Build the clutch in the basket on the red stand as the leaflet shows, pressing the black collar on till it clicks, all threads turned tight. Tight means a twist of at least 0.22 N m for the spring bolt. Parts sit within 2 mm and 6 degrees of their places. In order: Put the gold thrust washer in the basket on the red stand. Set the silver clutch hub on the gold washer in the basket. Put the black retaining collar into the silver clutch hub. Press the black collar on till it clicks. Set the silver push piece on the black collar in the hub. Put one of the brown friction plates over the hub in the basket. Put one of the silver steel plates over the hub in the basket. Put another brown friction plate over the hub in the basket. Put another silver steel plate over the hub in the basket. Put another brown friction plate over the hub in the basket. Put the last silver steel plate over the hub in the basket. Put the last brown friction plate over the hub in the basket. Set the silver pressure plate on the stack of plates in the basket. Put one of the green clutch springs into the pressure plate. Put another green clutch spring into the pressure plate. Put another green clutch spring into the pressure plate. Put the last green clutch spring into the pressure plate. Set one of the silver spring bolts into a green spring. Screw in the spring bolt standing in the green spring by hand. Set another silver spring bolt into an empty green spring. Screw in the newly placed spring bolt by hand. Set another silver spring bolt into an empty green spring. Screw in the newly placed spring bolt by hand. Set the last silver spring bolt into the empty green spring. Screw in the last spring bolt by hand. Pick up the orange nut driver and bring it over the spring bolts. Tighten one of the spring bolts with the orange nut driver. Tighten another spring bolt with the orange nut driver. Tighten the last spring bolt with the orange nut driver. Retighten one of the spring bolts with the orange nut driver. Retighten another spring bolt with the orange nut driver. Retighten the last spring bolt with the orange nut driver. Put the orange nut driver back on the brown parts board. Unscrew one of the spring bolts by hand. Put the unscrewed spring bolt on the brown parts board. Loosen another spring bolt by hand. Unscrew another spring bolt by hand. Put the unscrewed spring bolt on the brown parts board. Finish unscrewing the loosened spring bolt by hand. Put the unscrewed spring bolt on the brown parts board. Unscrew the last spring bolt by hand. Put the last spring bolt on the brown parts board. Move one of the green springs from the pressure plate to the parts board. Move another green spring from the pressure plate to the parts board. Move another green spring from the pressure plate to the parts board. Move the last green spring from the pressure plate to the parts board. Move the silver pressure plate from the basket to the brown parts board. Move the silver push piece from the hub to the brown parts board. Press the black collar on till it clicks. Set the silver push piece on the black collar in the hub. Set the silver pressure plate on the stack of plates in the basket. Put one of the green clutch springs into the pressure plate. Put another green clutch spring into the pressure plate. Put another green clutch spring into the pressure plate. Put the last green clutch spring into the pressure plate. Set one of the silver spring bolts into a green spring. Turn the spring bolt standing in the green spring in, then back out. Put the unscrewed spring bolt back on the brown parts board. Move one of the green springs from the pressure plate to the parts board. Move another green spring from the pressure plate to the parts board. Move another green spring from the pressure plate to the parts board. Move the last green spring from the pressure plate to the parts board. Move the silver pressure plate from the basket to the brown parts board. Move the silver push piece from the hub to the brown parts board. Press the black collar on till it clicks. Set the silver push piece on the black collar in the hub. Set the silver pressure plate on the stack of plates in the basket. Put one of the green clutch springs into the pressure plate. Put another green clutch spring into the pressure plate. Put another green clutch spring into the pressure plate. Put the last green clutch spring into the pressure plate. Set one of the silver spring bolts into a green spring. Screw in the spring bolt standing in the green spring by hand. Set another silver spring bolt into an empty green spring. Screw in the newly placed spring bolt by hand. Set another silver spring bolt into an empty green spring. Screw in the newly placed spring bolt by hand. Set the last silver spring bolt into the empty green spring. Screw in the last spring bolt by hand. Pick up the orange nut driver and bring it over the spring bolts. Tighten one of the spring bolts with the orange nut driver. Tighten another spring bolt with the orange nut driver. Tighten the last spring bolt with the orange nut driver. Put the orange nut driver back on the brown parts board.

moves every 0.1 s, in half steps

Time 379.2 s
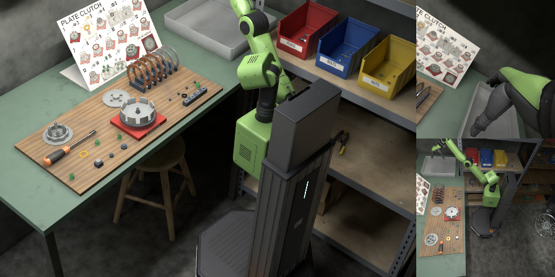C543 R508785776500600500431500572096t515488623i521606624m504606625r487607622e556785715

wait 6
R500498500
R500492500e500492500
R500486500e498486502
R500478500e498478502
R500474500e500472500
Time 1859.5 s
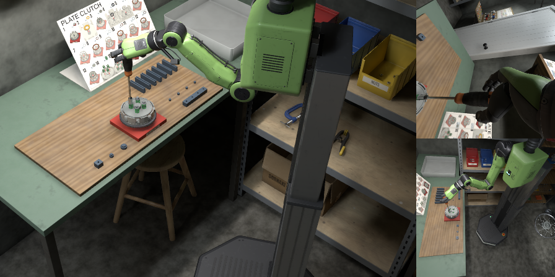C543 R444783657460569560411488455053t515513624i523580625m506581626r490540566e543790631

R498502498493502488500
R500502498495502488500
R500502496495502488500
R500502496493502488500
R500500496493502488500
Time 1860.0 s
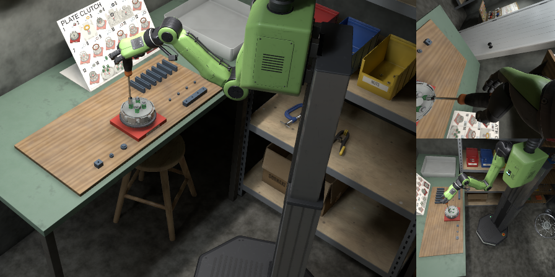C543 R444784657469576557410495457053t515513624i523580625m506581626r490540566e537788632

R502500498495502488500
R502500498495502490500
R502498498
R502500498498500496500
hold
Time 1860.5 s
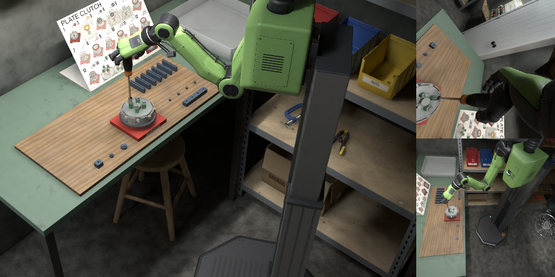C543 R444784656475580555409500458053t515513624i523580625m506581626r490540566e534787632

hold
hold
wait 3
R502498498
R504500496t500505501i500496500m500496500
Ri500495500m500495500
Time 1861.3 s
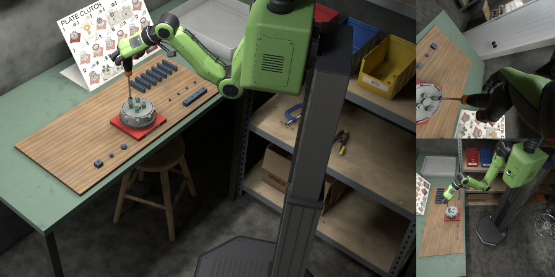C543 R445784655475580555409500458048t515515624i523578625m506579626r490540566e534787632

Rt500505500m500495500
Rt500505500i500495500m500495500
Rt500504500i500495500m500495500
Rt500504500i500495500m500495500
Rt500505500i500495500m500495500
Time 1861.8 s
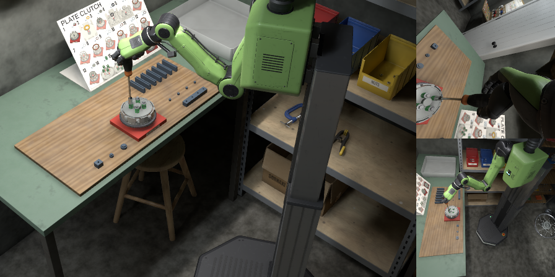C543 R445784655475580555409500458034t515522625i523570625m506571626r490540566e534787632

Rt500505500i500495500m500495500
Rt500505500i500495500m500495500
Rt500501500i500499500m500499500
Rt501518495i499492498m500492497r500500499
Rt503535487i498485495m500485493r500500497
Rt505545478i497478491m499478489
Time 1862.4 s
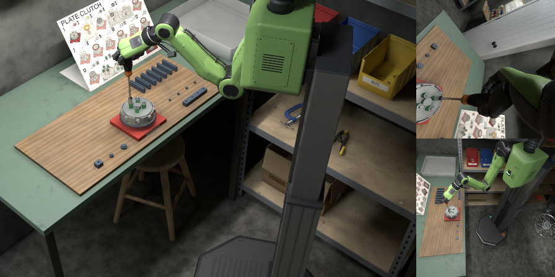C543 R445784655475580555409500458026t515526624i523567626m506568625r490540564e534787632

Rt505543479r500500497
Rt505543479i498476491m499477489r500500497
hold
Rr500500497
hold
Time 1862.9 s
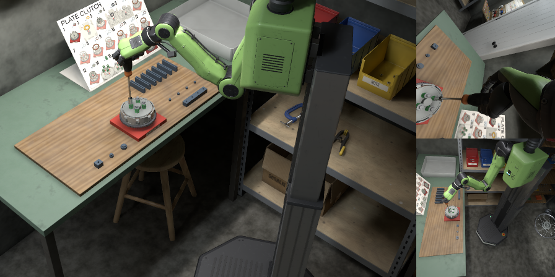C543 R445784655475580554409500458024t515527624i525567625m504567625r490540559e534787632

Ri495476491r500501497
hold
R500498500498502498500
R498498500494506498500r500501499
R498498502492508498500
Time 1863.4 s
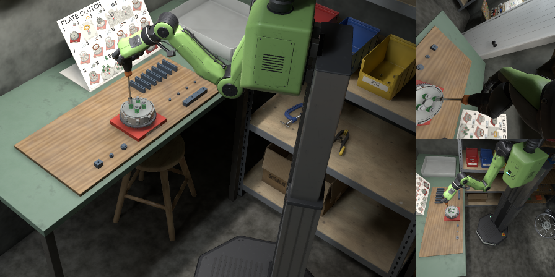C543 R445784655477582553408500460025t515527624i523567625m503567625r490542557e533787632

R498496502490510497500
R498496500490510497500r500501499
R498498500490510497500
R500496500490510497500
R500496502490512497500
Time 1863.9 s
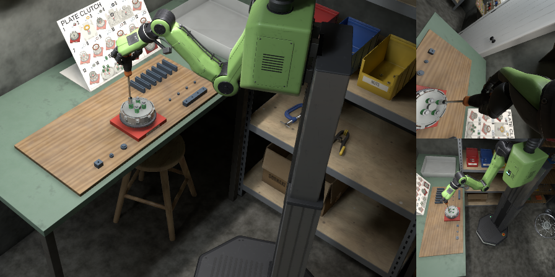C543 R445784655484587547405500468025t513527624i523566625m503566625r490543556e530786633

R500496502490512497500
R500496502490512497500
R500496502490512497500
R500496502490512497500m502479491
R500496502490512499500
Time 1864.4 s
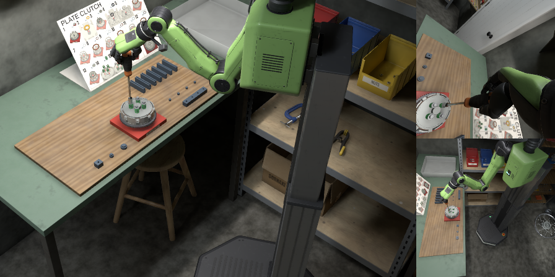C543 R444784655491591540403500477025t512526624i523565625m505566624r490543556e527784635

R500496502490514499500
R502496502490512497500t510544478m499480492
R502498502492510496500
hold
hold
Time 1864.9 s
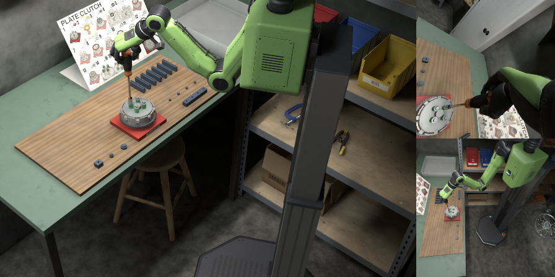C543 R444784655494593536401500484025t510526624i524564625m505567624r490543556e526784636

Rt513545478m500479492
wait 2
R500498502498504498500
R500498502496508498500
R500498502494510498500
R502498502494510498500t514545477
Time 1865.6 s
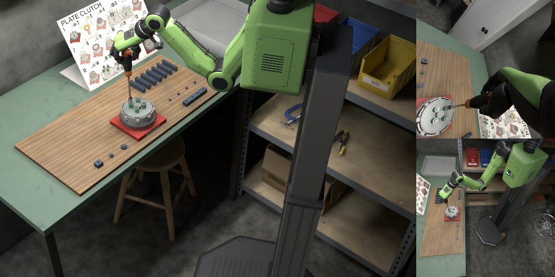C543 R444784656495594533401499487025t511525624i524564625m506567624r490543556e525783636

R502498502494508498500
R500498502494508498500
R500498502
Rt515546477
hold
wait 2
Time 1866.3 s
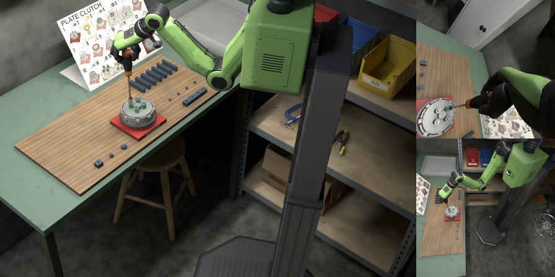C543 R444784656497595531400500490025t513525624i524564625m506567624r490543556e524783636

Rt508526492i498489496m500489497
Rt499500500i500499500m500499500
Rt500499500i500502500m500501500
Rt500498500i500503500m500503500
Rt501498499i500504500m500504500
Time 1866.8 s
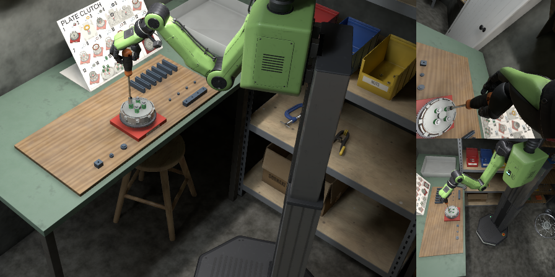C543 R444784656497595531400500491031t512522625i524566625m506569625r490543556e524783637

Rt501492499i500508500m500508500r500499502
Rt502489499i500512500m500513500r500499505
Rt502493500m500509500r500499506
Rm500503500r500499506
Rt501501500r500499505
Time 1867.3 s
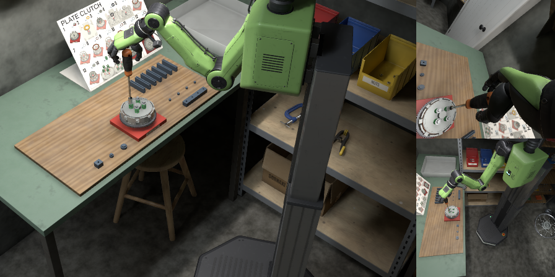C543 R444784656497595531400500491052t514513624i524579625m506580625r490541563e524783637

Rt501501500r500499504
hold
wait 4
R500500500502496500500t500502500i500499500
R502500498506492500500t500508500i499496500m500497500r500500499
R502500498510486501500t500503500i500499500m500499500r500500501
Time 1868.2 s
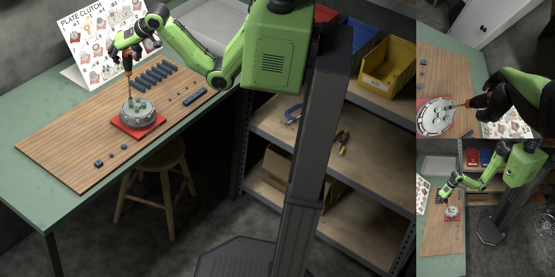C543 R444784656497595532401500489047t515516624i524578625m506579625r490540566e524783636

R504500496514482503500t501509499i500495500m500496500r500500499
R504502496516480503500t500498500i500501500m500500501r500500501
R504502496518478505500
R504502498520478505500
R504502498518480505500
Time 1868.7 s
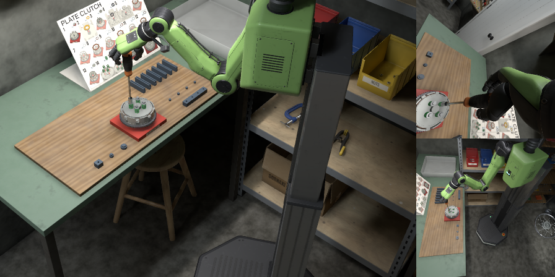C543 R445784655487588545404500471045t515517624i523577625m506578626r490540566e529785634

R502500498518482507500
R502502498518482507500
R504502498514486505500
R502502498510490503500
hold
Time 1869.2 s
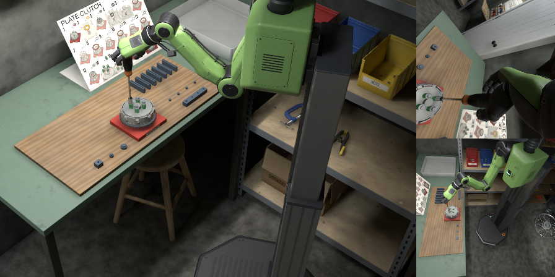C543 R445784655476581554409500459046t515517624i523577625m506578626r490540566e534787632

R500500500502498502500
hold
Rt500505500i500496500m500494499
hold
Ri500496500m500495500
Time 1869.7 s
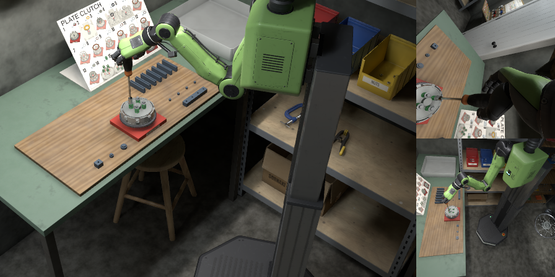C543 R445784655475580555409500458039t515520624i523574625m506573625r490540566e534787632

Rt500503500i500496500m500496500
Rt500503500i500496500m500496500
Ri500496500m500495500
Rt500503500i500496500m500495500
Rt500499500i500496500m500501500
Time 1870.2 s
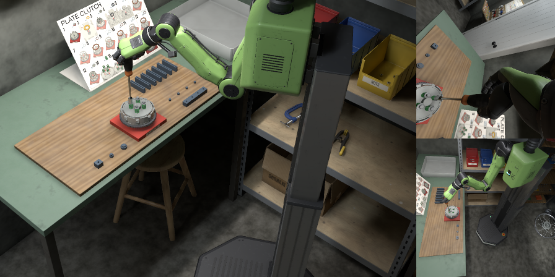C543 R445784655475580555409500458031t515523624i523569625m506568626r490540566e534787632

Ri500496500
Ri500496500
Rt500505500i500499500m500497500
Rt501513498i500497499m500494498r500500498
Rt502519496i499494498m500491497r500500497
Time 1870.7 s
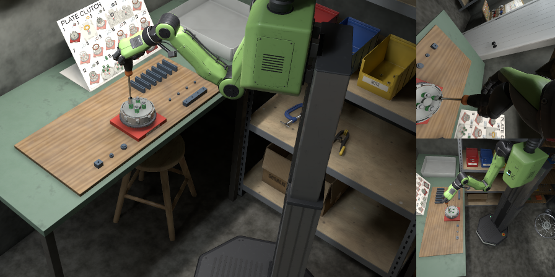C543 R445784655475580555409500458028t515524624i524566625m506568625r490540565e534787632

Rt502518495i499492497m500491497
Rt501518495i499490497m500490497r500500497
Rt501512497i499493498m500493498r500500497
hold
Rr500500497
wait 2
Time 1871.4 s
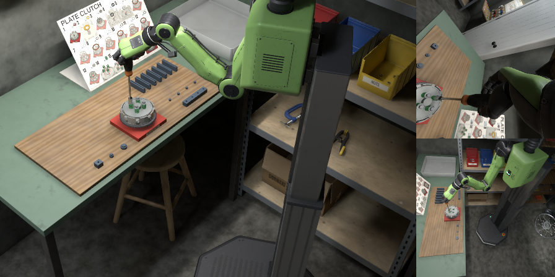C543 R445784655475580555409500458028t515524624i524566625m507568625r490540559e534787632

Rr500501497
hold
R500494500
R500486500m499493498r500501499
R498480504500502498500
R501480510498504498500t501515497m499492498r500502499
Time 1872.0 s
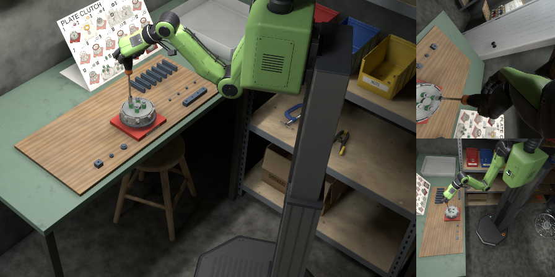C543 R445782656475580555409501458027t515524624i524566625m506567625r490542556e533787632

R511486521498508498500t501513497m500493498
R524494529500512498500
R526498529500512500500t500515496i499492498
R521500521500508500500t501517496m500492497
Rt501519495i499491498m500491497
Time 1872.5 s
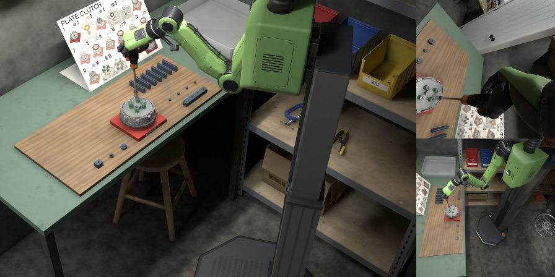C543 R450780662481581556406501466027t515524624i524566625m506567625r490544555e534787638

hold
R500500500
hold
hold
R502498500500500500500
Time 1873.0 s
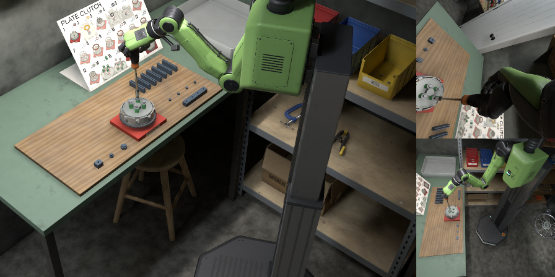C543 R450780662481581556406501466027t516524624i524566625m507567625r490544555e535787639

hold
hold
hold
hold
R500504498
R500508496
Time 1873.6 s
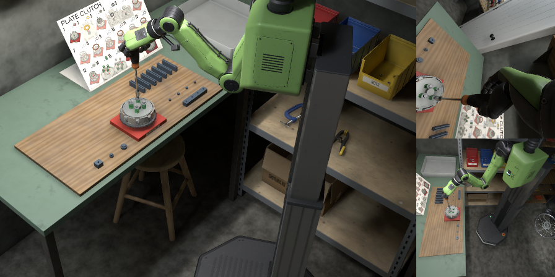C543 R450780662481581556406501466027t516524624i524566625m507567625r490544555e535787639

hold
R500502498
hold
R500500500500500500500
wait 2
R502502500
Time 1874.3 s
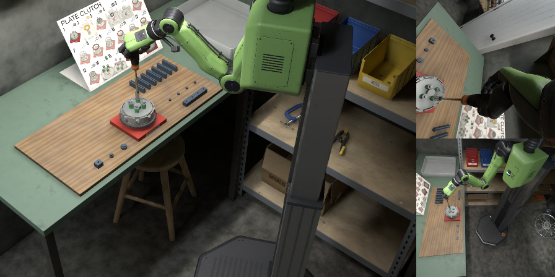C543 R450781661481581556406501466027t516524624i524566625m507567625r490544555e536787638

R502504500
R502506500
R500504500
R500502500
R500502500
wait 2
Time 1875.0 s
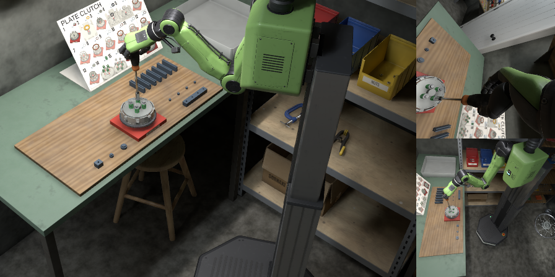C543 R450782662481581556406501466027t515524624i524566625m507567625r490544555e536787638

hold
R500502500498502498500
R498502500496504498500
R498502502494506498500
R498502502492508496500
R498502502492510496500
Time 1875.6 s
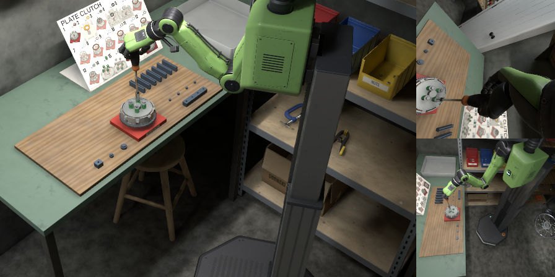C543 R450782662484583553405501470027t515525624i524566625m507567625r490544555e535787639

R496502502492510496500
R496502504492508498500
R498502502492508498500
R498502502492508496500
R498502502492508496500
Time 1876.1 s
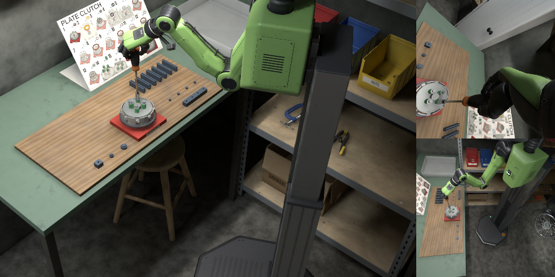C543 R450783662490587548403501477027t515524624i524566625m507567625r490544555e532786640

R498498502492510498500
R498498500492510498500
R498498500492508498500
R498498500494508498500
R498498502492508498500
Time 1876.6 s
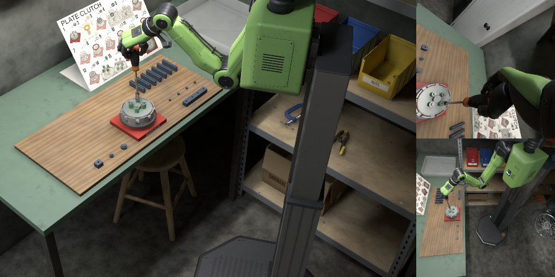C543 R450783663495590543401502485027t515524624i524566625m507567625r490544555e530784641

R498498502492510498500
R498498500494508498500
R500498500494508500500
hold
hold
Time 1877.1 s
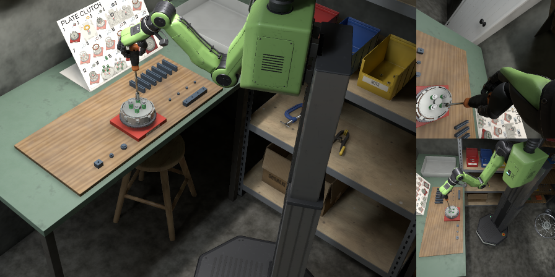C543 R450783663498592539400501492027t515525624i524566625m507567625r490544555e529784642

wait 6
R500498496
hold
hold
hold
R500502498
hold
R502504498
R502506498
